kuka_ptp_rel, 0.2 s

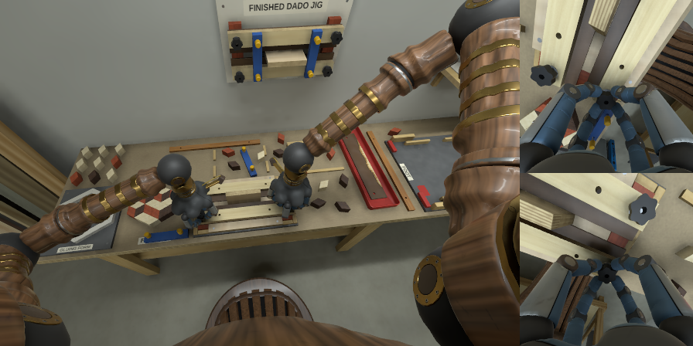R joints 32 106 -134 134 69 -48 -146, 437 -152 51, -1 0 -100, -36 -93 0, 31, tips 0 -25 179, 26 0 179, 1 26 179, -25 0 179. L joints 62 56 -107 134 54 -102 143, 440 166 53, 0 0 -100, -34 -94 0, 30, tips 0 25 180, 25 0 181, -1 -25 180, -25 1 180. Torso joints 442. Base. Camera 106 -8 784, 55 -7 -83, -13 -99 0

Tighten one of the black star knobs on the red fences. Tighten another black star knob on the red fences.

R: PTP_REL {A1 2.94, A2 -3.11, A3 2.95, A4 0.06, A5 -0.08, A6 -4.21, A7 20.01}
R: GRIP(14.4)
R: SET_thumb({thumb_x 0.0, thumb_y 5.6, thumb_z -2.7})
R: SET_index({index_x -6.1, index_y -0.2, index_z -2.5})
R: SET_middle({middle_x -0.3, middle_y -6.3, middle_z -3.0})
R: SET_ring({ring_x 6.4, ring_y -0.7, ring_z -3.0})
L: PTP_REL {A1 -1.86, A2 4.72, A3 -1.58, A4 0.08, A5 2.23, A6 4.27, A7 -19.05}
L: GRIP(14.5)
L: SET_thumb({thumb_x 0.0, thumb_y -8.1, thumb_z -4.0})
L: SET_index({index_x -11.0, index_y -0.1, index_z -4.8})
L: SET_middle({middle_x 0.4, middle_y 11.2, middle_z -4.9})
L: SET_ring({ring_x 11.3, ring_y -0.3, ring_z -5.9})
